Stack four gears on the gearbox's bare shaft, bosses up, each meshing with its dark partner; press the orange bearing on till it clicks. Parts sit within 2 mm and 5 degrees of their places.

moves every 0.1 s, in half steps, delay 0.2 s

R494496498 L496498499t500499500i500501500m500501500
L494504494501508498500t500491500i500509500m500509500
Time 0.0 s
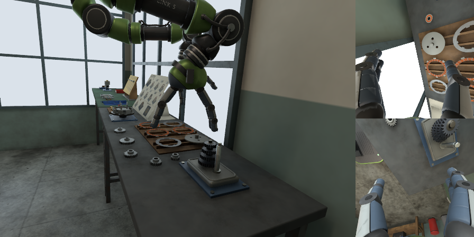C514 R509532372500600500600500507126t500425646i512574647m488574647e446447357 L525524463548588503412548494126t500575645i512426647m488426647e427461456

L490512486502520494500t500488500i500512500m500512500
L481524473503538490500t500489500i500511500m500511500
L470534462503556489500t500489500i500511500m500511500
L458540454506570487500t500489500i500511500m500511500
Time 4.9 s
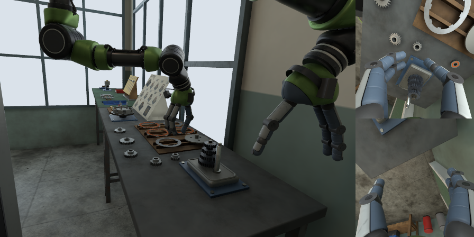C514 R559532339500600500600500506126t500425646i512574647m488574647e496447324 L505551420493599493570510571037t500527645i512473647m488473647e411486420

hold
hold
hold
hold
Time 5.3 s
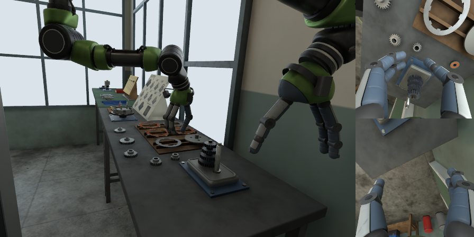C514 R559532339499600500600501506126t500425646i512574647m488574647e497446324 L506551420493599493570510571037t500527645i512473647m488473647e412486420

hold
hold
hold
hold
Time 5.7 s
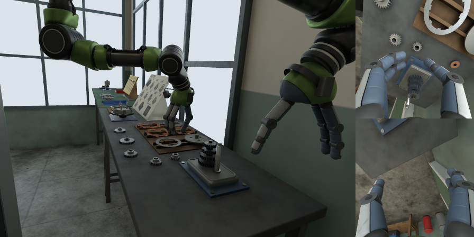C514 R559532339500600500600500506126t500425646i512574647m488574647e497446324 L506551420493599493570510571037t500527645i512473647m488473647e411486420

hold
L496514499
L496530501
L493548502
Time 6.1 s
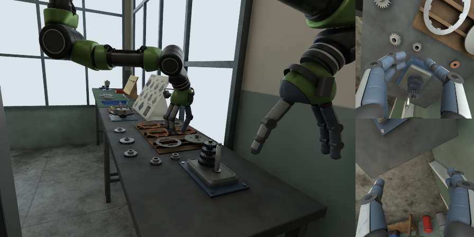C514 R559532339500600500600500506126t500425646i512574647m488574647e497446324 L506551420493599493570510571037t500527645i512473647m488473647e411486420

L495558503
L496556501
L496548501500498500500
L496532499
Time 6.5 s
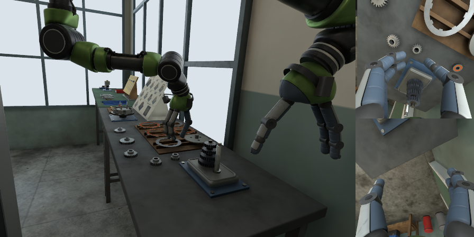C514 R559532339500600500600500506126t500425646i512574647m488574647e497446324 L506558421493599493570510571037t500527645i512473647m488473647e412486419

hold
L498506499
hold
hold
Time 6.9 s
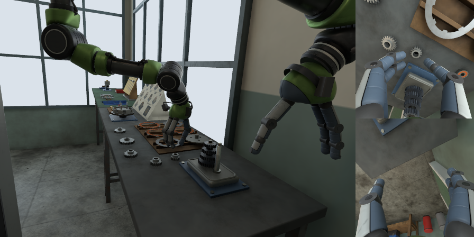C514 R559532339500600500600500506126t500425646i512574647m488574647e497446324 L505563420493599493569510572037t500527645i512473647m488473647e413486419

hold
hold
hold
L496498499
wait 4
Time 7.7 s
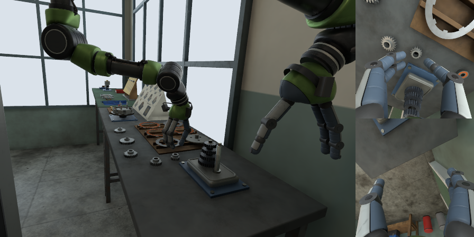C514 R559532339500600500600500506126t500425646i512574647m488574647e497446324 L505564420493599493569510572037t500527645i512473647m488473647e413486419

L498516499
L501532498
L501544498
L501546498
L501542498
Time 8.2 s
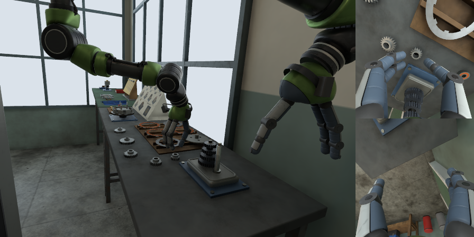C514 R559532339500600500600500506126t500425646i512574647m488574647e497446324 L505566420493599493569510572037t500527645i512473647m488473647e414486419

L498534499
L498522499
hold
L498504499
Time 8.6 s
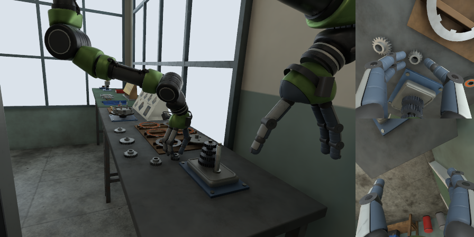C514 R559532339500600500600500506126t500425646i512574647m488574647e497446324 L505573420493599493569510572037t500527645i512473647m488473647e416486419

hold
hold
hold
Lt500495500i500505500m500505500
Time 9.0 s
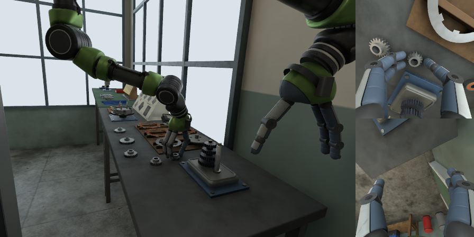C514 R559532339500600500600500506126t500425646i512574647m488574647e497446324 L505574420493599493569510572037t500527645i512473647m488473647e416486419

hold
Lt500495500i500505500m500505500
Lt500495500i500505500m500505500
Lt500495500i500505500m500505500
Lt500495500i500505500m500505500
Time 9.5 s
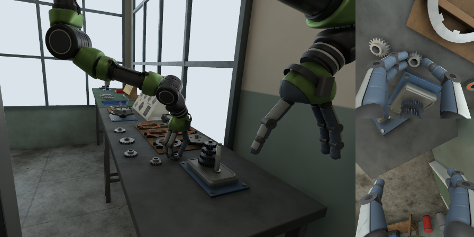C514 R559532339500600500600500506126t500425646i512574647m488574647e497446324 L505574420493599493569510572027t500523645i512478647m488478647e416486419

Lt500495500i500505500m500505500
Lt500499500i500501500m500501500
Lt500494498i500505498m500505498
Lt500488495i500509496m500509496
Lt500484493i500513495m500513495
Lt500486494
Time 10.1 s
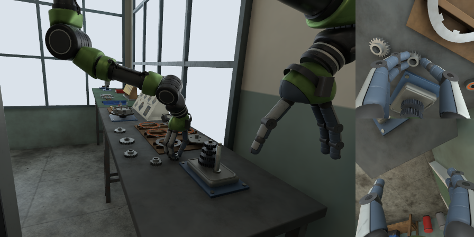C514 R559532339500600500600500506126t500425646i512574647m488574647e497446324 L505574420493599493569510572020t500519646i512482647m488482647e416486419

Lm500512496
hold
hold
L498486499
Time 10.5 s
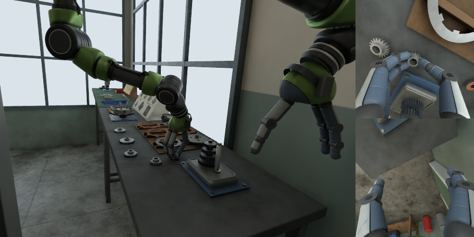C514 R559532339500600500600500506126t500425646i512574647m488574647e497446324 L505574420493599493569510572016t500515643i512482647m488482647e416486419

L498472499500498500500
L500444500500496500500
L501420498501494498500
L507392492500490500500
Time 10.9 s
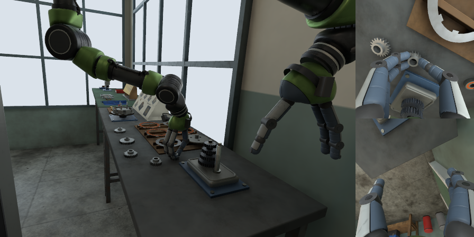C514 R559532339500600500600500506126t500425646i512574647m488574647e497446324 L505572420493599493569510572015t500515643i512482647m488482647e415486419

L514374481500486500500
L528366469500484500500
L541370456500484500500
L559388436500486500500
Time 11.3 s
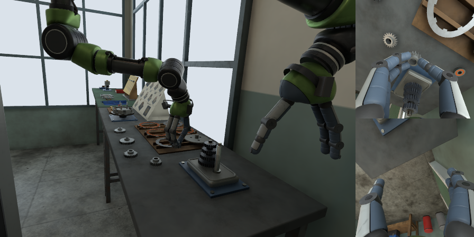C514 R559532339500600500600500506126t500425646i512574647m488574647e497446324 L507556419494600492565510576013t500514643i512484646m488484646e414486419

L576412421500488500500
L589444406500490500500
L598468398500492500500
L596486397499494502500
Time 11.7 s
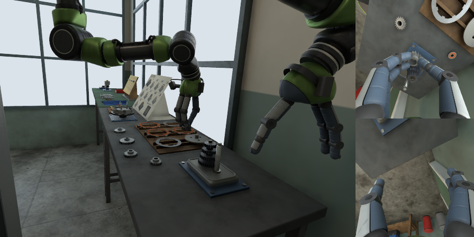C514 R559532339500600500600500506126t500425646i512574647m488574647e497446324 L517539409495600492559509580013t500514643i512484646m488484646e426485417

L593494401499494502500
L583502412500498500500
L571508425
L550516444499502498500
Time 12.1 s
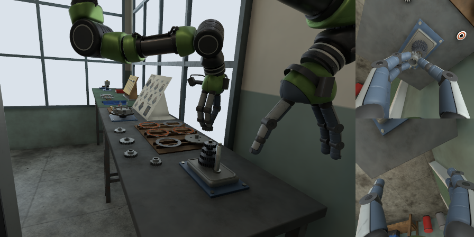C514 R559532339500600500600500506126t500425646i512574647m488574647e497446324 L532537394494600492556510582013t500514643i512484646m488484646e444480409

L534520462498504499500
L519518479
Lt500489496i500509497
hold
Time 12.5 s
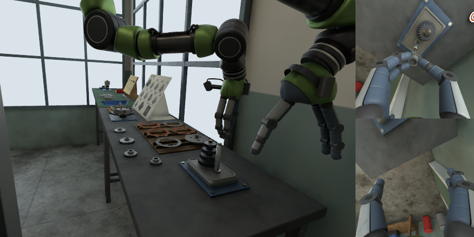C514 R559532339500600500600500506126t500425646i512574647m488574647e497446324 L540539386494600492556510582013t500514643i512484646m488484646e451477406

L498500499
L498498501501500498500
hold
hold
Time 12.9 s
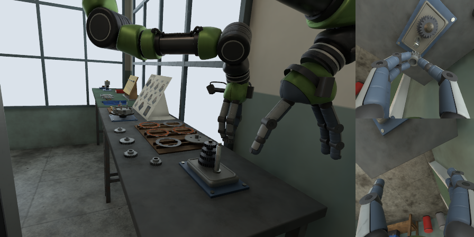C514 R559532339500600500600500506126t500425646i512574647m488574647e497446324 L541541385494599492557510581013t500514643i512484646m488484646e453476405

L484502510500498500500
L473506519
L468512524
L473514521498498499500
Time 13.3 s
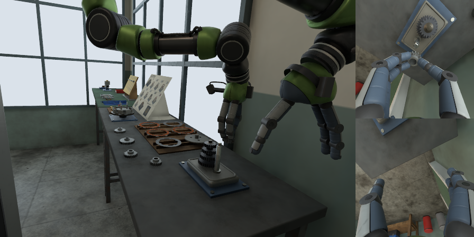C514 R559532339500600500600500506126t500425646i512574647m488574647e497446324 L541541385494600492557510582013t500514643i512484646m488484646e451477406

L481516513
L489516507
L495516503
L498516501
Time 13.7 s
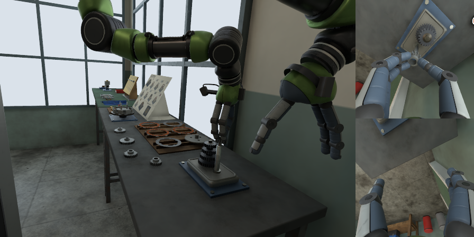C514 R559532339500600500600500506126t500425646i512574647m488574647e497446324 L537543388495599491556510582013t500514643i512484646m488484646e448479407

L498516499
L498514499
hold
L496510501
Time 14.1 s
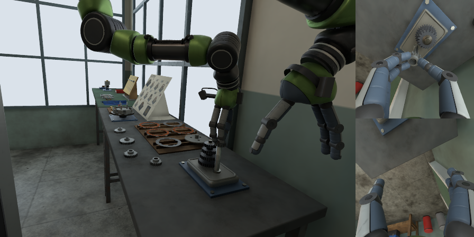C514 R559532339500600500600500506126t500425646i512574647m488574647e497446324 L537546388495599491556510582013t500514643i512484646m488484646e448479407

hold
hold
L496504501
L493500502
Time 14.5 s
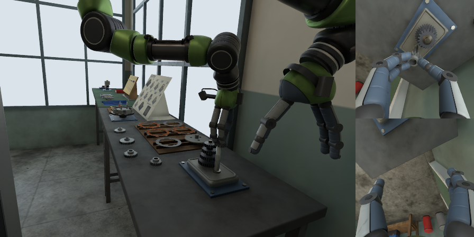C514 R559532339500600500600500506126t500425646i512574647m488574647e497446324 L537546388495599491556510582013t500514643i512484646m488484646e449479407

L493498502
L491498503t500488495i500508498
L493500502
L495502503
L496504501
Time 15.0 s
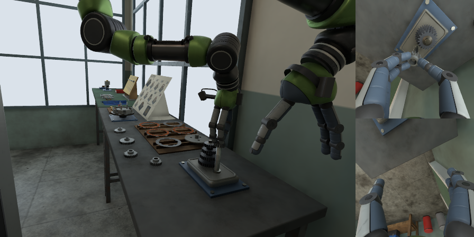C514 R559532339500600500600500506126t500425646i512574647m488574647e497446324 L536546388494599491556511582013t500514643i512484646m488484646e448479407

L496506501
hold
L498504501
hold
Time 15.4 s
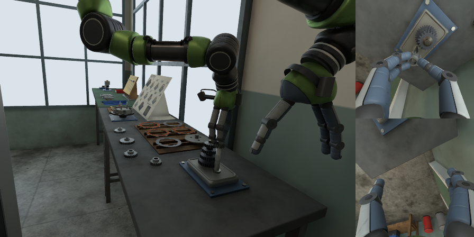C514 R559532339500600500600500506126t500425646i512574647m488574647e497446324 L536547389495599491556510582013t500514643i512484647m488484646e448479408

hold
hold
L496520501
L496542501
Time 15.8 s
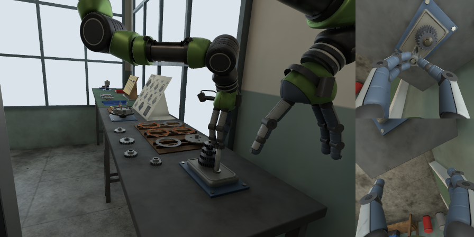C514 R559532339500600500600500506126t500425646i512574647m488574647e497446324 L536547389495599491556510582013t500514643i512484647m488484646e448479408

L496564501
L496572501
L496568501
L496554501
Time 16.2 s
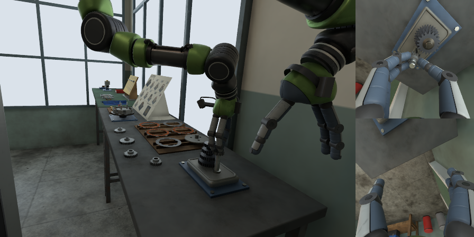C514 R559532339500600500600500506126t500425646i512574647m488574647e497446324 L536553389495599491556510582013t500514643i512484647m488484646e449479407

L496540501
L496530501
L496526501
L496522501
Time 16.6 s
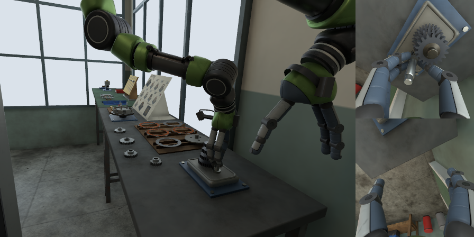C514 R559532339500600500600500506126t500425646i512574647m488574647e497446324 L536562389495599491556510582013t500514643i512484647m488484646e451477406

hold
L496508501
hold
hold
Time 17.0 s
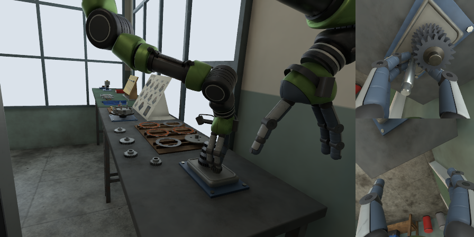C514 R559532339500600500600500506126t500425646i512574647m488574647e497446324 L536565389495599491556510582013t500514643i512484646m488484646e452477406

hold
Lt500494498i500504499m500505499
L496500501t500501500i500501500m500501500
L496484501t500502500i500498500m500498500
L496464501t500502500i500497500m500497500
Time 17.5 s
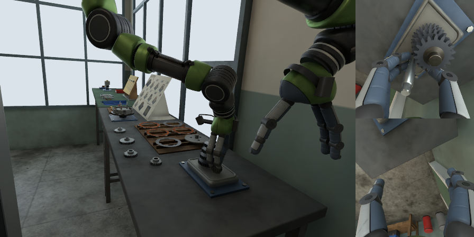C514 R559532339500600500600500506126t500425646i512574647m488574647e497446324 L536565389495599491556510582013t500514643i512484646m488484646e452477406

L498434501t500503500i500496500m500496500
L498408501t500508501i500491500m500492500
L498388501t500513501i500488500m500489500
L491380502500502500500
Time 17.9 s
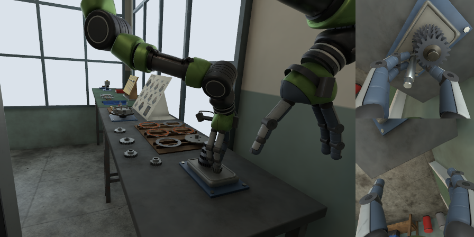C514 R559532339500600500600500506126t500425646i512574647m488574647e497446324 L536561389495599491556510582018t500517644i512482647m488481646e451478407

L464392514502508501500t500508501i500494500
L429414528504516499500
L392446545505522497500
L370474557506526495500t500501500
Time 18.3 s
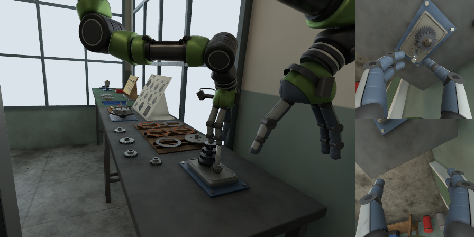C514 R559532339500600500600500506126t500425646i512574647m488574647e497446324 L534542390495600492558510581042t500530645i512470647m488471646e443481409

L358508561506528495500
L360536562507528496500
L372568555508528494500
L387592549506528494500
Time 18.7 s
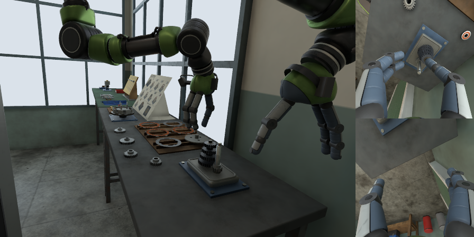C514 R559532339500600500600500506126t500425646i512574647m488574647e497446324 L515538398496600495568506573043t500531645i512470647m488470646e420486417

L402604541506526495500
L414602536504522495500
L428588530
L442570524501508496500
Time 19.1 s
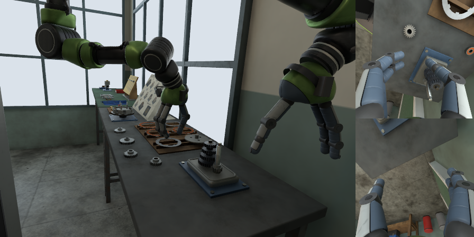C514 R559532339500600500600500506126t500425646i512574647m488574647e497446324 L498552405499600499578502562043t500531645i512470647m488470646e402485424

L462544514501504498500
hold
L491508502
hold
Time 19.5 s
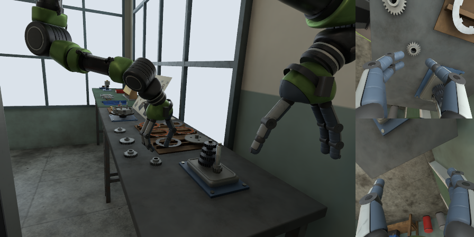C514 R559532339500600500600500506126t500425646i512574647m488574647e497446324 L490563409500600500581500558043t500531645i512470647m488470646e396484426

hold
hold
L496516501
L496534501500502500500
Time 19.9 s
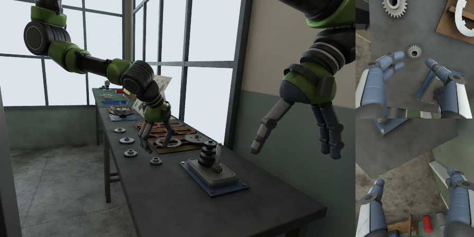C514 R559532339500600500600500506126t500425646i512574647m488574647e497446324 L489563409500600500581500558043t500531645i512470647m488470646e396484426

L498546501
L498546499
L498542499
L498534499
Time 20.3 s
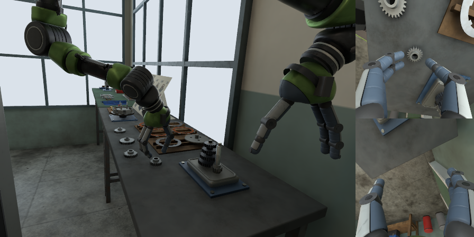C514 R559532339500600500600500506126t500425646i512574647m488574647e497446324 L489568409500600500582500558043t500531645i512470647m488470646e397484426

L498522499
hold
hold
hold
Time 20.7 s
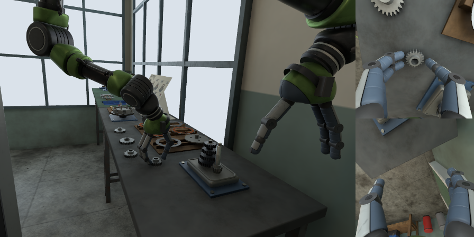C514 R559532339500600500600500506126t500425646i512574647m488574647e497446324 L489573409500600500582500557043t500531645i512470647m488470646e398484425

hold
Lt500495500i500505500m500505500
hold
Li500505500
Lt500495500i500505500m500504500
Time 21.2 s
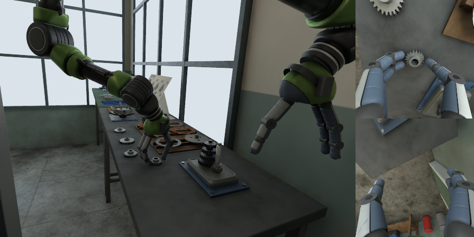C514 R559532339500600500600500506126t500425646i512574647m488574647e497446324 L489574409500600500582500557037t500528645i512473647m488473646e399484425

Lt500495500i500505500m500504500
Li500505500m500504500
Lt500501500i500505500m500504500
Li500505500m500504500
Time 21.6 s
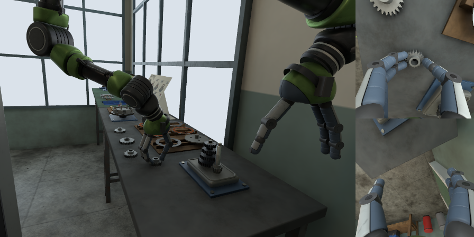C514 R559532339500600500600500506126t500425646i512574647m488574647e497446324 L489574409500600500582500557029t500523645i512478647m488477646e399484425

Li500500499m500505500
Li500499500
Lm500501500
Lt500494499i500506499m500504499
Lt500493498
